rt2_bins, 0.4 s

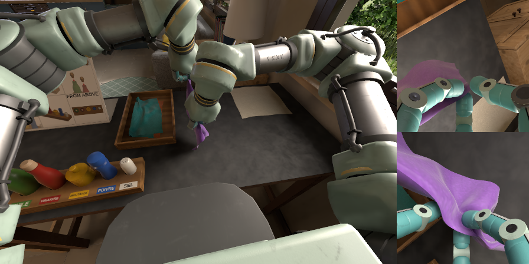R 443 -71 144, 40 8 -91, -87 -27 -41, 17, tips 0 -33 146, 8 2 146, -8 3 146. L 583 -60 232, 56 -10 -83, 83 6 55, 7, tips 0 17 147, 8 -3 146, -8 -3 146. Base. Head -10 48. Camera 104 -15 478, 65 -12 -75, -17 -98 0

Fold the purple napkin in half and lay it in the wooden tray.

0 129 113 116 127 129 126 251 128 128 128 128 128 128 128 128 128 132 112 112 129 130 127 255 128 128 128 128 128 128 128 128 128 128 128 128 128 128
